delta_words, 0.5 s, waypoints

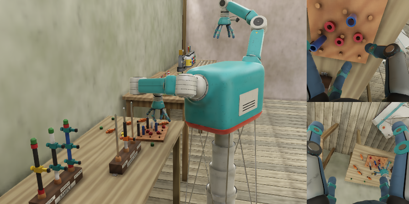R 476 113 1960, 0 100 0, -70 0 -71, 126, tips 0 -73 123, 72 0 123, 0 72 123, -72 0 123. L 18 609 1707, -1 100 0, 69 0 73, 36, tips 0 24 123, 96 0 109, 0 -25 123, -96 0 109. Base. Camera 728, -1 28 96, 100 2 0

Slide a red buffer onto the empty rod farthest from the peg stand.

R right 0 L down 89 tipaway 0t500500500i500500500m500500500r499500499 B500500500
